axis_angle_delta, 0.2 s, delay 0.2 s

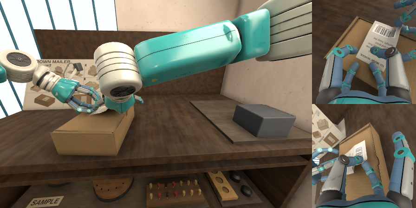R 538 88 110, 79 23 -57, -55 -16 -82, 0, tips 0 -11 122, 75 0 122, 0 2 119, -76 0 121. L 587 193 100, 29 -72 -64, -48 -68 55, 39, tips 0 27 123, 26 0 123, 0 -26 123, -26 0 123. Base. Head -5 21. Camera 169 -8 248, 93 -7 -35, -8 -100 0

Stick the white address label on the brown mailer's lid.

right position: -0.5 -1.9 1.7; rotation: -0.72 0.45 -0.53 0.1; gripper: 0.0; thumb: 0.0 0.0 0.0; index: 0.1 0.0 0.0; middle: 0.0 -0.4 -0.3; ring: 0.0 0.0 0.0
left position: 0.0 0.4 -0.9; rotation: 0.76 0.64 0.13 0.7; gripper: 5.5; thumb: 0.0 0.0 0.0; index: 0.0 0.0 0.0; middle: 0.0 -1.6 0.3; ring: -1.1 0.0 0.2
base: 0.0 0.0 0.0
